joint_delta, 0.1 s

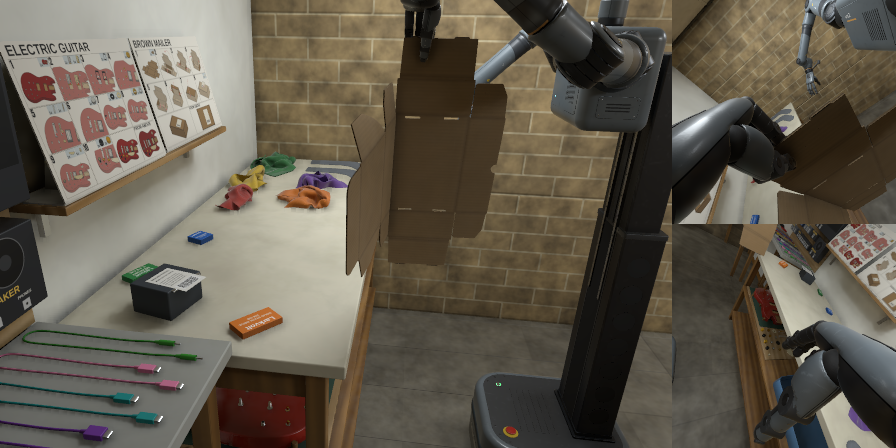R joints 56 119 -98 116 161 -32 -96, 336 -435 1052, 3 5 -100, 64 76 6, 96, tips 17 -13 122, 29 106 124, 6 107 124, -18 107 121. L joints 59 75 -12 65 130 -116 -61, 527 400 1427, 0 -28 -96, 1 96 -28, 0, tips 17 -37 124, 24 -50 125, 6 -51 123, -13 -50 121. Torso joints 861. Base. Camera 559 1445 1465, 12 -92 -37, -99 -14 2

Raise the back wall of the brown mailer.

R500499500498500500501500t500500500i500500500m500500500r500500500 L500500500502498502500501t503474489i498522488m500502499r500504498 B500500500
